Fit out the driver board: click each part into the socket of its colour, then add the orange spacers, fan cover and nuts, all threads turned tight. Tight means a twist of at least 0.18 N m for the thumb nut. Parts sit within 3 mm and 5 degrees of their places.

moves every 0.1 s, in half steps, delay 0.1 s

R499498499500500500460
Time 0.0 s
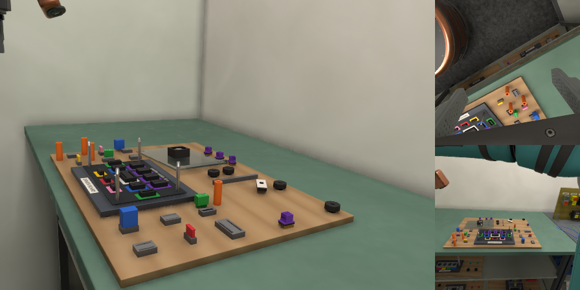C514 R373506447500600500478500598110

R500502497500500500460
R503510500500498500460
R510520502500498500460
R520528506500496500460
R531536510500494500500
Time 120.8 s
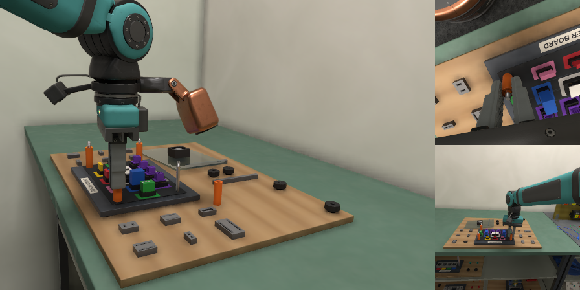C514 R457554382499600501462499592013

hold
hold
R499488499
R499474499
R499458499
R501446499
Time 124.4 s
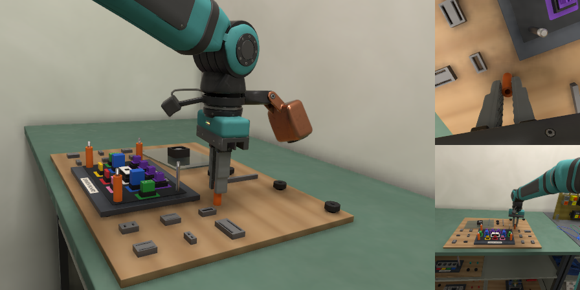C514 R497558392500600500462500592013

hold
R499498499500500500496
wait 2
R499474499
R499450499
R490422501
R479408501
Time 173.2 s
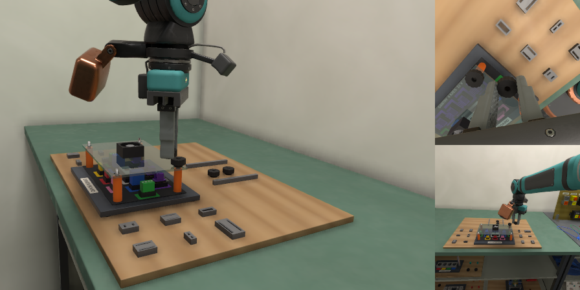C514 R474541384501600500506500400025

R417512492499410501500
R441512495499436501500
R466508496
R485504498500484500500
hold
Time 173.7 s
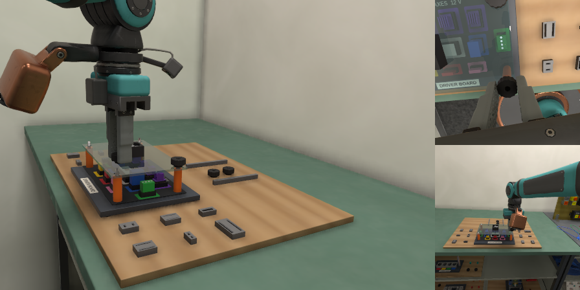C514 R457543382500600500563500422025

R499498499
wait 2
R497502497
R497508497
R497512497
R499512499
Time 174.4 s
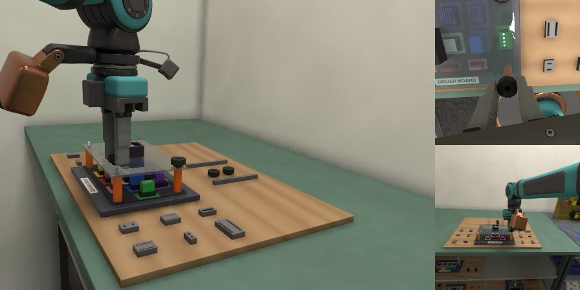C514 R456544382500600500564500423025

R499512499
R499510499
hold
R499502499
hold
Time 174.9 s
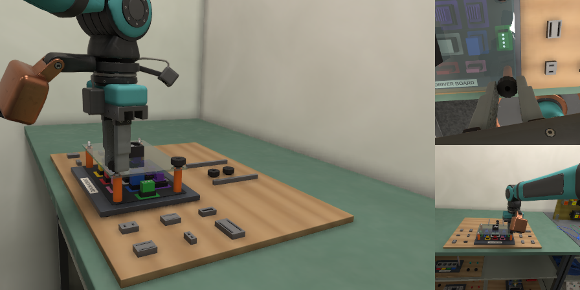C514 R456547382500600500564500423025

hold
R499500499500546500500
R499500499500592500500
R499500499500632500500
R499500499500646500500
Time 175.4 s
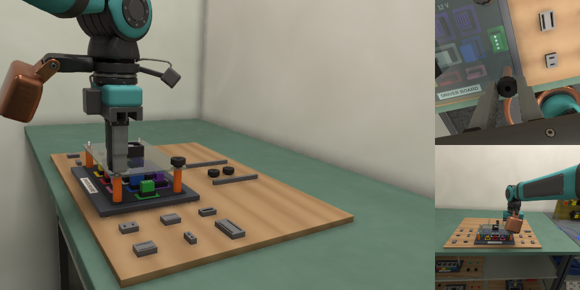C514 R456547382500600500541500409025

R499500499500650500500
R499500499500650500500
R499500499500650500500
R499500499500650500500
R499500499501652499500
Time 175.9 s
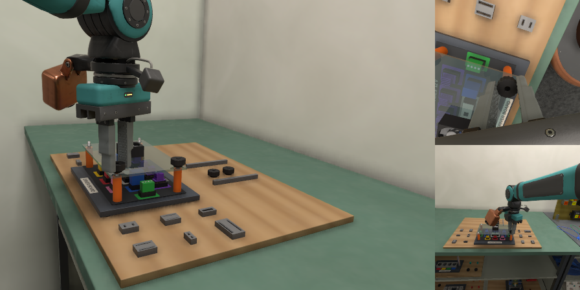C514 R456547382500600500443500418025

R499500499501652499500
R499500499501652499500
R499500499500650500500
R499498499500650500500
R499498499500650500500
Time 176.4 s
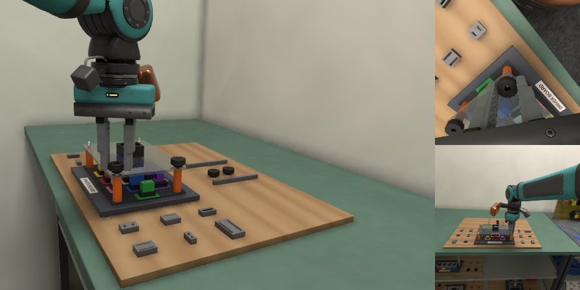C514 R456547382500600500400500508025

R499498499501650499500
R499498499500650500500
R499498499500650500500
R499498499500650500500
R499498499500648500500
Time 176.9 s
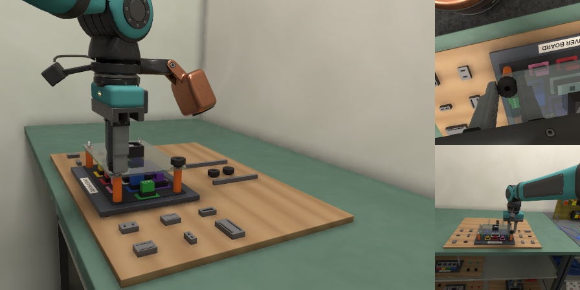C514 R456547382500600500457500590025

R499498499500648500500
R499498499500648500500
R499498499500650500500
R499498499500650500500
R499498499500650500500
